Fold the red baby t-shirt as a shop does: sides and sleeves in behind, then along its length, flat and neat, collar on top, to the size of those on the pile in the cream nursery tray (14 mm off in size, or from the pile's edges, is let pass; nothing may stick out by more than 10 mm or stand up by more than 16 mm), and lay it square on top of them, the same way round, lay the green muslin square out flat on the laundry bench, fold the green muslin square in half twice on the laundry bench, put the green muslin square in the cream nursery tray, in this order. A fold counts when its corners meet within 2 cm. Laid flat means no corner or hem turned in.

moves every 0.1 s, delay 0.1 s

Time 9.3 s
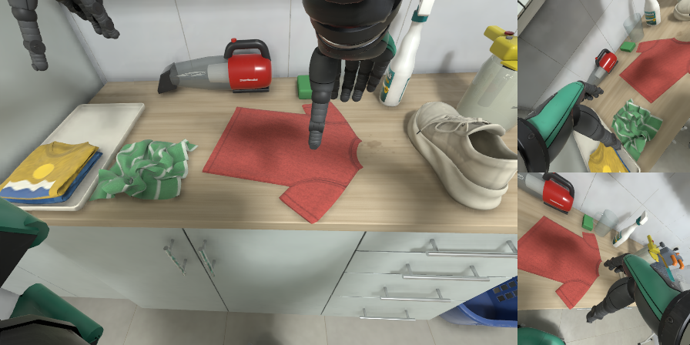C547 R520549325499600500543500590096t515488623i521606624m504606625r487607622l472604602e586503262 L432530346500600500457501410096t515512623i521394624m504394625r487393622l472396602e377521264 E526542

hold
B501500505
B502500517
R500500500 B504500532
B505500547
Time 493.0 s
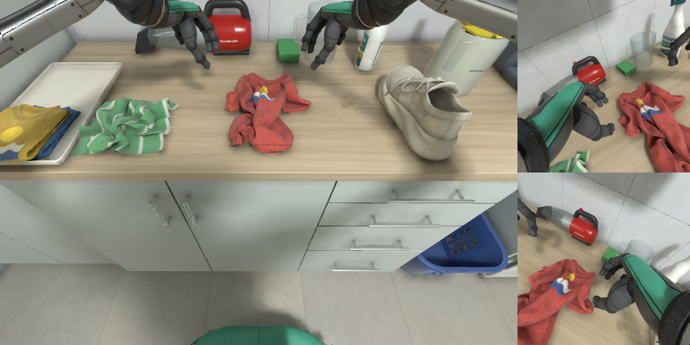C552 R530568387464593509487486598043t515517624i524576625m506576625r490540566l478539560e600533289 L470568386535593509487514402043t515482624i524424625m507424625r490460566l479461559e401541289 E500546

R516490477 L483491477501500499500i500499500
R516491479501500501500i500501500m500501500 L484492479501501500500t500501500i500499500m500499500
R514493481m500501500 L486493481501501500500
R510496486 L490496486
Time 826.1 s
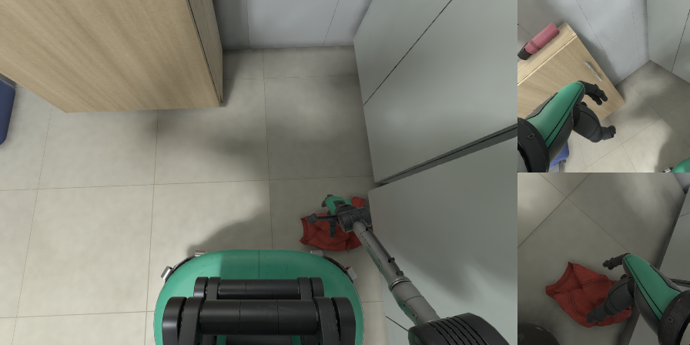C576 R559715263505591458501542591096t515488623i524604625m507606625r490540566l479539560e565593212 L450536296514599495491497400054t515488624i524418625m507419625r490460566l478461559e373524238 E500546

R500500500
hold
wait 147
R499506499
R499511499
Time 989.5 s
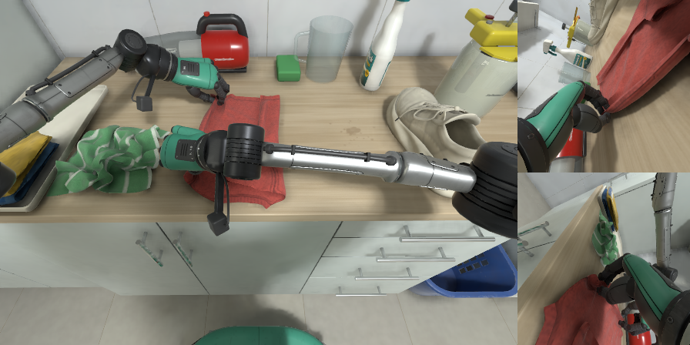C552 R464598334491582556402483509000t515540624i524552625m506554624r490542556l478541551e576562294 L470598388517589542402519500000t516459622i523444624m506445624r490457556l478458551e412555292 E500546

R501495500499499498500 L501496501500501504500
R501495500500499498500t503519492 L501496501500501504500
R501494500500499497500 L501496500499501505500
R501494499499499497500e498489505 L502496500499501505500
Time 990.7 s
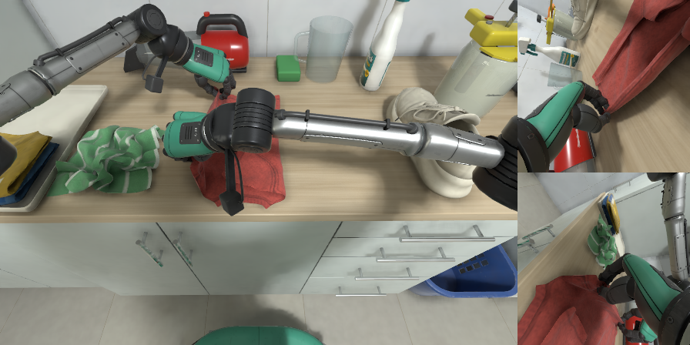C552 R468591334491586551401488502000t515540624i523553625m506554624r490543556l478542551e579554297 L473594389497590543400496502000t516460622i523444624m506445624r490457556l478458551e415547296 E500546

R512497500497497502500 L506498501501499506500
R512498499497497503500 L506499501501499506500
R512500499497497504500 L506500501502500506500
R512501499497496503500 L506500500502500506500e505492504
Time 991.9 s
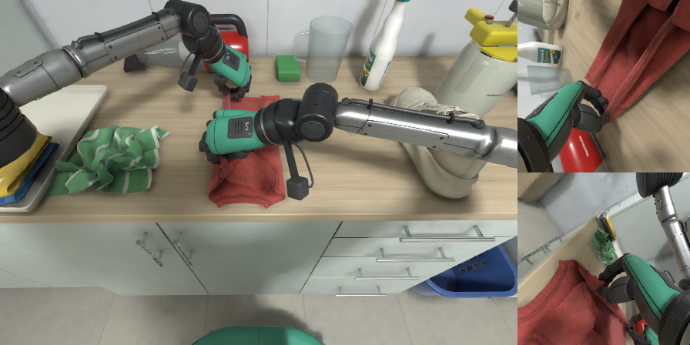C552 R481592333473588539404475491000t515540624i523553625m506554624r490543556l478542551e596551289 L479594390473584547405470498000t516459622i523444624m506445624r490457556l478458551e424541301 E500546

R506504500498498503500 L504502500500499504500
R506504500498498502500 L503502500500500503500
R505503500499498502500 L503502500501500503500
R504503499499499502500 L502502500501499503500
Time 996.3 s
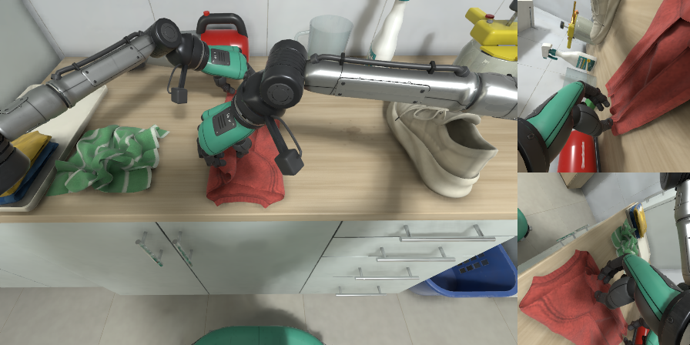C552 R485589332506592540403514482022t515528625i524565625m506565625r490540566l479539559e586539297 L486592391512586549401515497022t515472624i524435625m506434625r490460566l478461559e416551296 E500546

R500489500499501500500 L499488500500499501500
R501490500499503501500t500499500i500501500m500501500 L498488499499498501500t500501500
R505490502497508503500 L493488497498498502500
R512491504496512505500t500498500i500502500m500502500 L487488496497497503500i500499500m500499500
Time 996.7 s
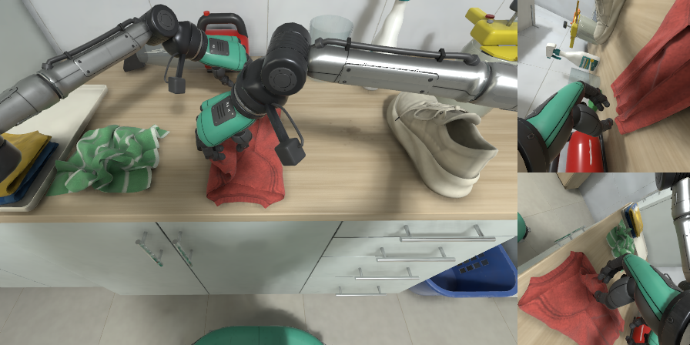C552 R486585332506592538402513485023t515528625i524565625m506566625r490540566l479539559e586537297 L485587390510587548401514495023t515472624i524435625m506434625r490460566l478461559e416549296 E500546

R520492506495514505500m500501500 L481488494496497504500
R528492509494515505500t501498500i500502500m500502500 L475489491496497504500t500501500i500499500
R534491512494516506500 L471489488496496504500
R538492513494516506500i500502500m500502500e528497480 L468489485496496504500i500499500m500499500
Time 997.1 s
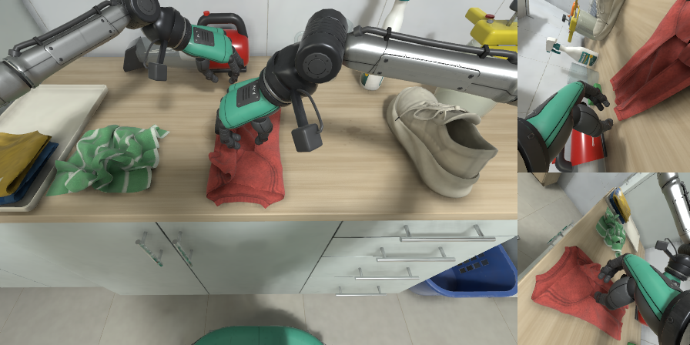C552 R496581335506596529400504507027t515526625i524567625m506568625r490540566l479539559e594537293 L475582387503590544401508490024t515473624i524434625m506434625r490460566l478461559e410545294 E500546

R541494515494516506500t500499500m500501500e526497479 L470491483496497504500
R541494517494516506500t500498500i500502500m500502500e524498479 L473493481496497503500
R539495519494516506500m500501500 L479496479497497503500
R534496520494516505500t500498500i500502500m500502500 L484498477498498502500t500499500e479493483
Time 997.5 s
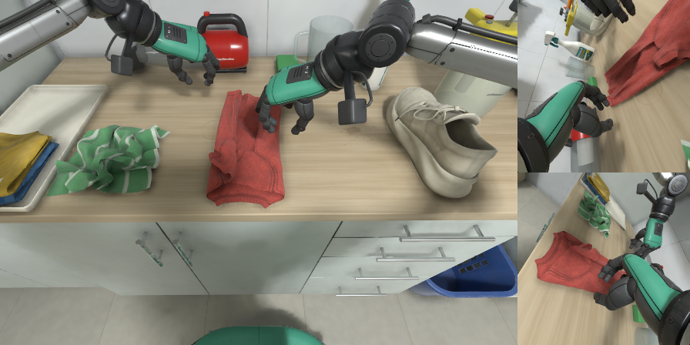C552 R513579342502598519405496531030t515524624i524569625m506570625r490540566l479539559e606537284 L462578379496592539401502484026t515473624i524433625m506433625r490460566l478461559e400542289 E500546

R526498521493516505500i500501500m500501500 L488499475500500500500t501495499i500502499m500502499
R518499521494516506500 L489499473501502499500t500498500i500502500m500502500
R513500520494515506500 L489501472501502498500t500496499i500502500m500502500l501500500
R510499520493515505500t500499500i500501500m500501500 L491500473502502498500t501492498i499504499m500504499r500499498l501500498
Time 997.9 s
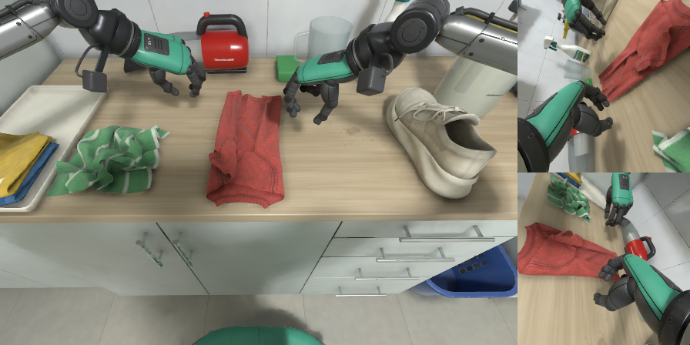C552 R523578351497600509416492553032t515523624i524571625m506571625r490540566l479539559e610537280 L457578368496592540401502484021t515470624i524434625m506434625r490460566l478461559e390541280 E500546

R508500519493515505500 L492500472502502498500t500501500i500499500m501500500r500500501l501500500
R508500518494515506500 L493499472501502498500t500496499i500502499m500502499r500500499l500500499
R509501517494514506500 L495500473501502499500t499504502i501499501m500500501r500500501l500500501
R508501516494514505500t500499500 L497500475501501499500t500500501
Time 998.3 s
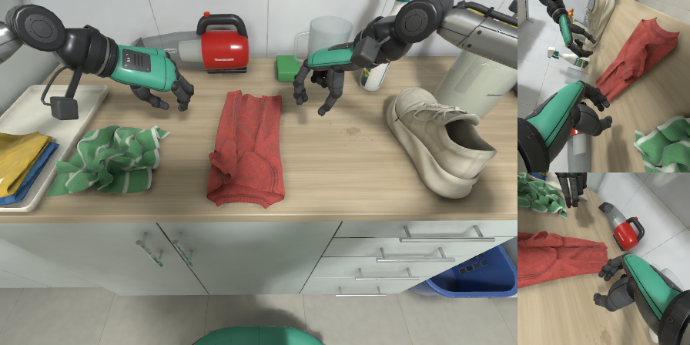C552 R527578359489599500431492571034t515522624i524572625m506572626r490540566l479539559e608538281 L454578356499590543401505487016t515467623i523436625m506436624r490460565l479461559e382541269 E500546

R507501516494513505500 L497500477501501499500t501494498i499503499m500504499r500500499l500500499
R507501515495513504500 L498500480501501499500t500499500i499500500m501500500r500500501l500500501
R507502513495512504500 L499500488500501499500t500502500i500501500m500501500
R506502512495511504500i500501500m500501500 L500500496m500499501
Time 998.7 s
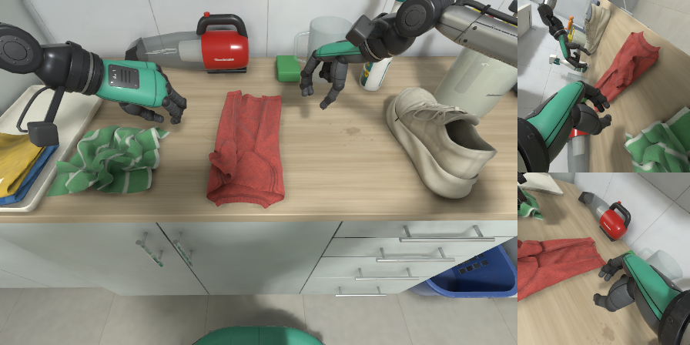C552 R530579366481598494447495584035t515522624i524572625m506572626r490540566l479539559e607539283 L453578347501589545401507489013t516465623i523437625m507438624r490460565l479461559e377539260 E500546

R506503512495510504500e497498503
R506503511496510504500
R505502509497509503500
R503502507497507502500
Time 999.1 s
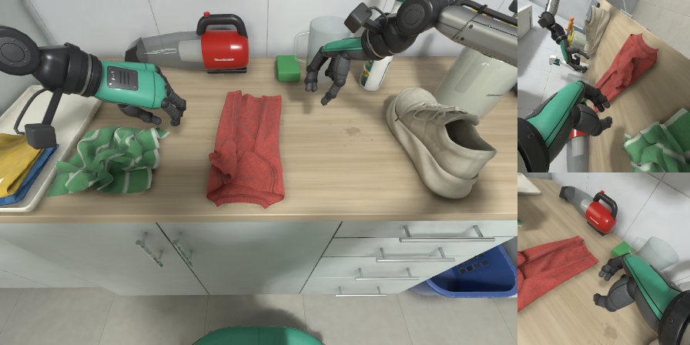C552 R532580370473596490461498592036t515522624i524573625m506573626r490540566l479539559e605538284 L453578346501590544401507489017t515469624i524437625m506437625r490460566l479461560e377539259 E500546

R502501504498504501500
hold
R500500500
hold
L501501500500501500500t500499500i500501500
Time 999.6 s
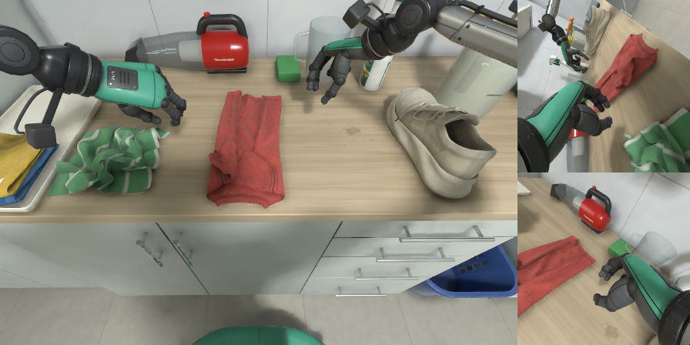C552 R533581372472595489465500594036t515522624i524573625m506573626r490540566l479539559e604539285 L453578346501590544401507489017t515469624i524437625m506437625r490460566l479461560e377539259 E500546

L505507498500505499500t500496499m500502499r500500499l500500499
L509514496500510499500t500499500m500501500
L511517495500512499500t500498500i500501500m500502500
L510516496500512499500t501492498i499504499m500504499r500500498l500500498
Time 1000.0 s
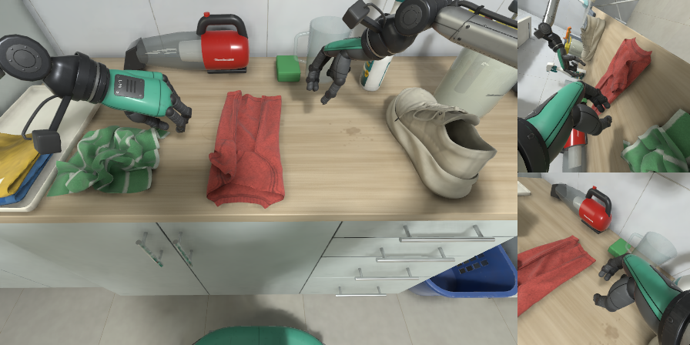C552 R533581372472595489465500594036t515522624i524573625m506573626r490540566l479539559e604539285 L456583345507590544400508499014t515467624i524438625m506439625r490460566l479461559e378541260 E500546

L509515496500511499500t500501500i500501500m500500501r500500501l500500501
L508513496500509499500t500503501m500499500e504503507
L508512496500508500500
L507511498500507501500m500499500
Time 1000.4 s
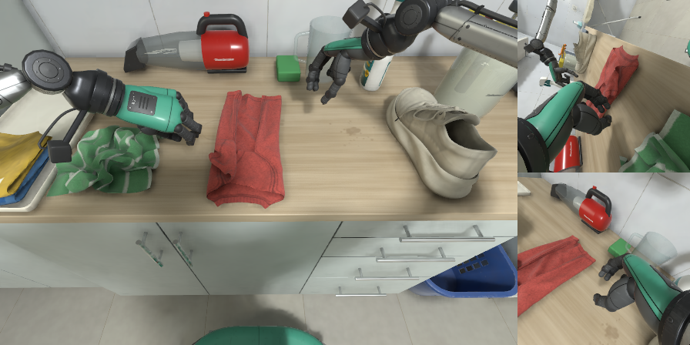C552 R533581372472595489465500594036t515522624i524573625m506573626r490540566l479539559e604539285 L460589344515589542401509514012t515467624i524439625m506439625r490460566l478461560e379543263 E500546

L507510498500505501500
L505509498500503501500
L504508498501501502500
L504507499501500503500
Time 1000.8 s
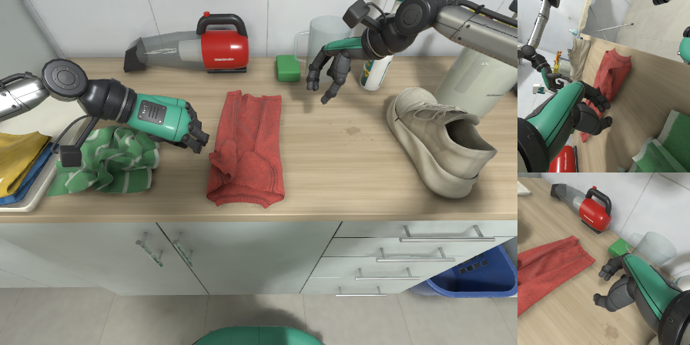C552 R533581372472595489465500594036t515522624i524573625m506573626r490540566l479539559e604539285 L463593343516590541403508521014t515468624i524439625m506439625r490460566l478461560e381545266 E500546

L504506499
L504504499500500502500
L505502499501500502500
L508499498501500502500i500499500m500499500
